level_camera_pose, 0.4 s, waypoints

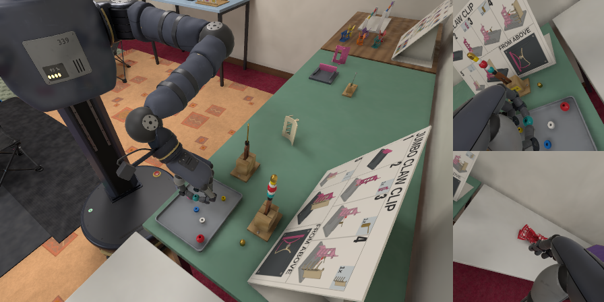R -458 201 176, 0 100 0, 63 0 -77, 96, tips 15 -12 123, 21 106 124, 4 106 125, -13 107 122, -28 104 102. L -78 496 332, 0 100 -1, -94 0 33, 4, tips 18 -33 106, 19 -60 107, 6 -44 67, -9 -40 59, -21 -40 53. Base. Camera 584, -1 70 71, 100 1 0
R385550294500600500563500423096t500500500i500500500m500500500r500500500l500500500 L481624333500600499406500533004t500500500i500500500m500500500r500500500l500500500 B500500500

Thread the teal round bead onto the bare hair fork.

R386550294500600500563500423096 L491606347498600499417499555000t500498498i501505498m500500496r499499498l500499499
